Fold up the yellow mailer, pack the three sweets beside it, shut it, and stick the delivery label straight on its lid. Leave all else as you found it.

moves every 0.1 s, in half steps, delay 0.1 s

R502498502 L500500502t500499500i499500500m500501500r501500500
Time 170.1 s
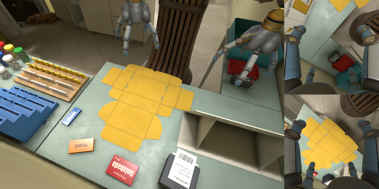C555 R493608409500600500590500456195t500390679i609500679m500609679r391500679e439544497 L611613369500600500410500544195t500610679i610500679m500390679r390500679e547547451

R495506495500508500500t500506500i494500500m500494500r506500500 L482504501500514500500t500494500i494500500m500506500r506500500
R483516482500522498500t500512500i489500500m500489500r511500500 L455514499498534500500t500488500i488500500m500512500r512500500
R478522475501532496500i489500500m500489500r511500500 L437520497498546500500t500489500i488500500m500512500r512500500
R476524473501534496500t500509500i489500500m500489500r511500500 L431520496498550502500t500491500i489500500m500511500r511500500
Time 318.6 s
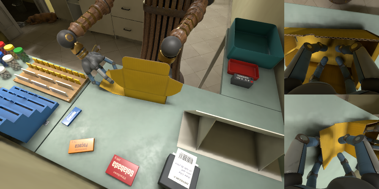C555 R456657388560579485536457417064t500458678i542500679m500542679r457500679e465575485 L515660372480598500584517551040t500529678i531500678m500470678r469501679e583577460

R529456493498500494500
R531448492 Lr492495503
R539450492r501501500
R549454489 Lr493496503
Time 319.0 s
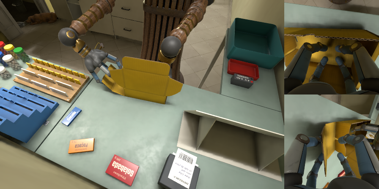C555 R463649386564575483534453418066t500457680i542500679m500542679r457499679e467575487 L515660372480598501584517551040t500529678i531500678m500470678r468500679e583577460

R553462487
R551472488t500501499r501502500
R545482490t500501499
R536488493 Lr494498502
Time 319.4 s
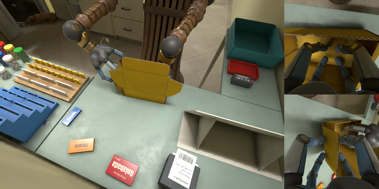C555 R473641383564575483534453418064t500458679i542500679m500542679r457499679e470576489 L515660371480598501584517551040t500529678i531500678m500470678r468499679e583577459

R506500500 Lr495499502
R463514510
R440526515t500499500
R445536513 Lr495500502
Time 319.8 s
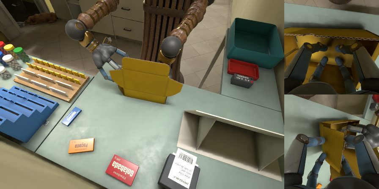C555 R473641383564575483534453418064t500458678i542500679m500542679r458501679e470576489 L515660371480598501584517551040t500529678i531500678m500470678r468498679e583577459

R446514515501500504500r500500499 Lr496500502
R433464519504500511500
R432428518504500518500r500499500 Lt500521506
R448422515505500522500 Lr496501501
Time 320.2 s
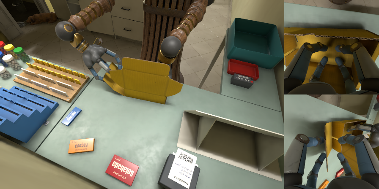C555 R459642387562576484535454418065t500457679i542500679m500542679r458501678e467576488 L515660371480598501584517551040t500530678i531500678m500470678r468499679e583577459

R470442510505500517500 Lt500520506r497501501
R489472504
R500492500
Lt500519507
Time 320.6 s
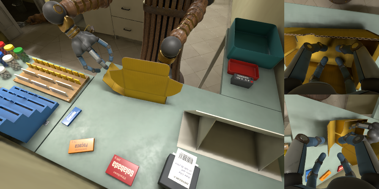C555 R451630389553583486539461417065t500457679i542500679m500542679r458500679e467576488 L515660371480598501584517551041t500530677i531500678m500470678r468499679e583577459

hold
Lr498501501
hold
R504498499
Lr499502501
Lt500518508r499502502
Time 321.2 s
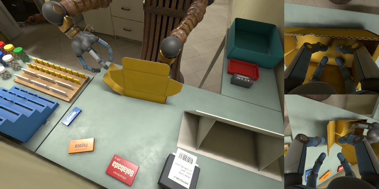C555 R451630389554583486539461417065t500457679i542500679m500542679r458500679e467576488 L515660371480598501584517551041t500530677i531500678m500470678r468499679e583577459

R503500501
Lr500503501
Rt500510501i509500500m500508500r506500501
Rt500508503m500509500
Rt500508502i509500500m500509500r514500495
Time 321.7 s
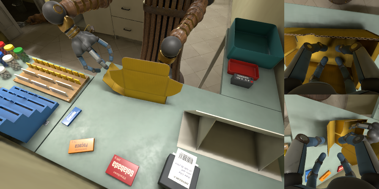C555 R451630389554583486539461417064t500459679i543500679m500543679r459500679e467576488 L515660371480598501584517551040t500529678i531500678m500470678r468499680e583577459

Rt500511499i510500500m500510500r514500494 Lr500503500
Rt500512498i510500500m500510500r514500494 Lt500519506
Ri510500500m500510500r513500493 Lr500503500
Ri507500500m500507500r513500493
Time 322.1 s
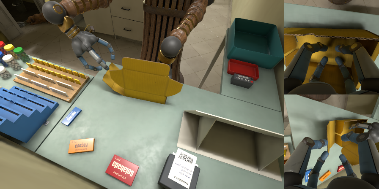C555 R451630389554583486539461417062t500473679i555500679m500555679r474500675e467576488 L515660372480598501584516551040t500529678i531500678m500470678r469500679e583577459

Rr512500493
Rr512500492
Rr512500492
Rm500501500r511500491
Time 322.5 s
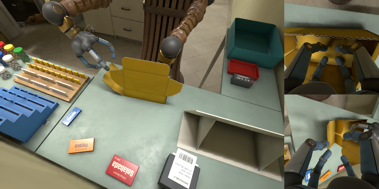C555 R451630389554583486539461417064t500477679i562500679m500561679r488500666e467576488 L515660371480598501584517551040t500529678i531500678m500470678r469501679e583577459

Rr511500491
Rr510500491
R500500500501500502500r510500490
R483506507501500508500r509500490 Lr500501500
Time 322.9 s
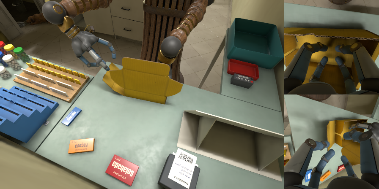C555 R451630389554583486539461417065t500477679i562500679m500562679r501500656e467576488 L515660371480598501584517551040t500529678i531500678m500470678r469501679e583577459

R466512513498500513500r509500490 Lt500518506
R457514518497502516500r508500489
R457514516497502516500r508500489
R457516516499502515500r507500489
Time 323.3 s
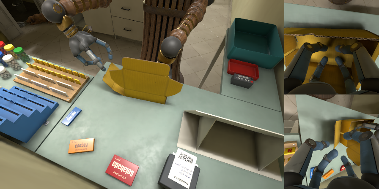C555 R445633391547587485542463417065t500477679i562500679m500562679r512500644e467576490 L515660372480598501584517551040t500529677i531500678m500470678r469500679e583577459

R459516515499502515500r507500489 Lt500518507
R476508510499502511500r506500488 Lr499501500
R493502504r506500488
Rr505500488
